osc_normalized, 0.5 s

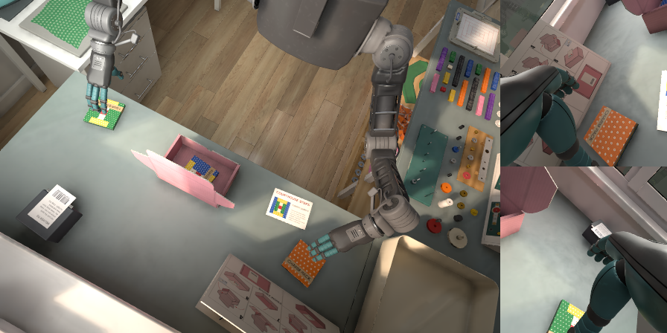R 463 -456 955, 7 0 -100, 97 21 7, 96, tips 15 -22 117, 21 116 118, 4 116 119, -12 117 116. L 562 355 941, 17 2 -99, -73 68 -11, 96, tips 14 24 117, 21 -118 117, 4 -118 118, -12 -118 115. Base. Camera 802 80 1814, -36 -5 -93, -44 89 13

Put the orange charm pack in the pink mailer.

[0.000, 0.000, 0.000, 0.000, 0.000, 0.000, -1.00, 0.000, 0.000, 0.000, 0.000, 0.000, 0.000, 0.000, 0.000, 0.000, 0.000, 0.000, 0.000, 0.199, 0.055, -0.130, 0.090, -0.105, -0.557, -1.00, 0.000, 0.000, 0.000, 0.000, 0.000, 0.000, 0.000, 0.000, 0.000, 0.000, 0.000, 0.000, 0.000, 0.000, 0.000]
